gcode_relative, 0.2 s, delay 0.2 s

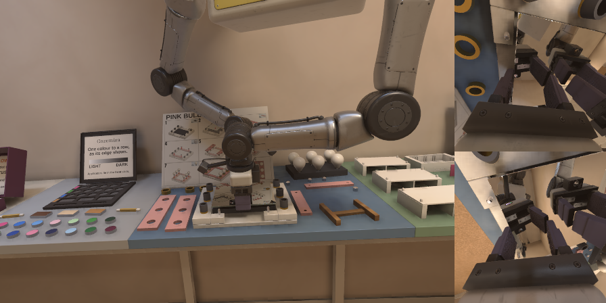R -2 133 59, 24 9 -97, 91 34 25, 56. L 109 175 58, -23 -9 -97, -91 -34 25, 56. Base. Camera -643 -123 361, 88 40 -24, 40 -92 -8

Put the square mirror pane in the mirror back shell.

T1 G91 G1 X0.1 Y0.3 Z-0.9 A0.2 B0.0 C0.0 S55.0
T2 G91 G1 X0.5 Y0.0 Z-1.0 A0.0 B0.0 C0.0 S55.0
